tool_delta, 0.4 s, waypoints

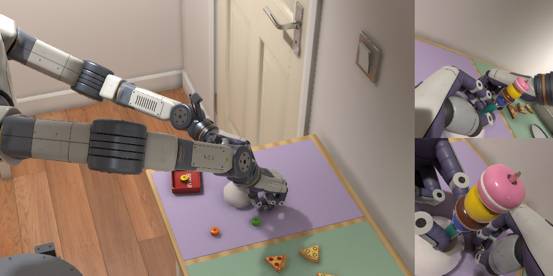R 124 1157 1158, 0 100 0, 87 0 50, 5, tips 15 36 124, 24 54 125, 6 57 125, -10 40 63, -21 39 57. L 65 1098 1204, 10 21 -97, -99 1 -10, 6, tips 15 -35 125, 25 -55 126, 6 -57 125, -10 -43 56, -22 -42 51. Camera 1973, -1 63 77, 100 1 0

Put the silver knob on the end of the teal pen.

R500500488500500500495t501508498i499496499m500496498r500500496l500501497 L500500500500500500494t503482494i497511496m500506498r500500500l500500500
